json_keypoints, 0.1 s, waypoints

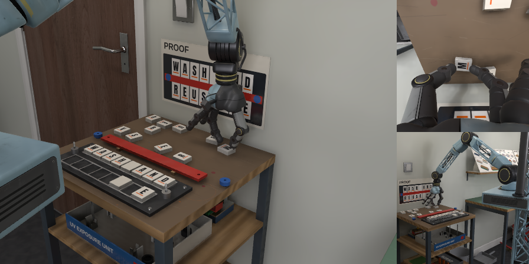R 806 -164 45, 6 -3 -100, 37 93 -1, 29, tips 0 -27 176, 30 124 157, 0 25 178, -30 125 157. Base. Camera -215 -483 524, 85 34 -40, 38 -92 2
{"arm": {"points": [799.4, -160.4, 164.6, 797.2, -187.3, 45.2, 815.5, -141.7, 44.7], "thumb": [0.0, -27.2, 176.3], "index": [30.3, 124.4, 157.1], "middle": [0.0, 25.3, 178.3], "ring": [-30.3, 124.7, 156.8]}, "base": [0.0, 0.0, 0.000]}

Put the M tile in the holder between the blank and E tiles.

{"arm": {"points": [807.9, -162.0, 164.9, 799.1, -187.0, 45.2, 817.3, -140.5, 44.6], "thumb": [0.0, -27.5, 175.7], "index": [30.3, 124.3, 157.1], "middle": [0.0, 25.3, 178.0], "ring": [-30.3, 124.6, 156.1]}, "base": [0.0, 0.0, 0.001]}
